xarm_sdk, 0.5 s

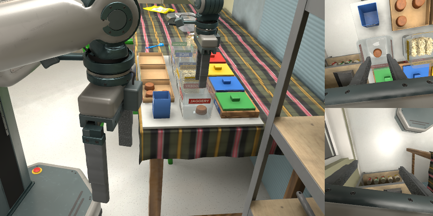R 547 -443 245, 0 0 -100, 0 100 0, 128. L 668 127 144, 1 0 -100, -26 97 0, 49. Base. Camera 682 -825 607, -12 84 -52, 98 17 4
right.set_servo_cartesian([547.3, -442.8, 244.6, 179.8, -0.1, -180.0])
right.set_gripper_position(850)
left.set_servo_cartesian([667.9, 127.4, 144.2, -179.8, 0.5, -164.9])
left.set_gripper_position(324)
base.move(0.0, 0.0, 0.0)

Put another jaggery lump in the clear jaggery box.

right.set_servo_cartesian([547.1, -442.2, 245.0, 179.9, -0.1, -180.0])
left.set_servo_cartesian([551.3, 180.7, 139.7, -179.9, 0.3, -165.0])
